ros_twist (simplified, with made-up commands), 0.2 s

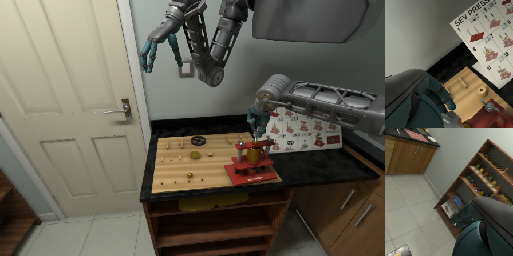R 412 -205 1342, 0 0 -100, 100 0 0, 96, tips 15 -12 123, 21 106 124, 4 106 125, -13 107 122. L 146 6 1098, -1 1 -100, 59 81 0, 34, tips 16 -22 124, 24 -71 125, 7 -71 125, -10 -40 66. Base. Camera 687 339 1465, -49 -70 -51, -81 58 -2

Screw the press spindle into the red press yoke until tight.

right_twist: {linear: {x: 0.000, y: 0.000, z: 0.000}, angular: {x: 0.00, y: 0.00, z: 0.00}}
right_gripper: {position: 0.096}
right_thumb: {thumb_x: 0.000, thumb_y: 0.000, thumb_z: 0.000}
right_index: {index_x: 0.000, index_y: 0.000, index_z: 0.000}
right_middle: {middle_x: 0.000, middle_y: 0.000, middle_z: 0.000}
right_ring: {ring_x: 0.000, ring_y: 0.000, ring_z: 0.000}
left_twist: {linear: {x: 0.002, y: 0.000, z: 0.000}, angular: {x: 0.00, y: -0.03, z: 2.09}}
left_gripper: {position: 0.035}
left_thumb: {thumb_x: 0.000, thumb_y: 0.000, thumb_z: 0.000}
left_index: {index_x: 0.000, index_y: 0.000, index_z: 0.000}
left_middle: {middle_x: 0.000, middle_y: 0.000, middle_z: 0.000}
left_ring: {ring_x: 0.000, ring_y: 0.000, ring_z: 0.000}
cmd_vel: {linear: {x: 0.000, y: 0.000}, angular: {z: 0.00}}
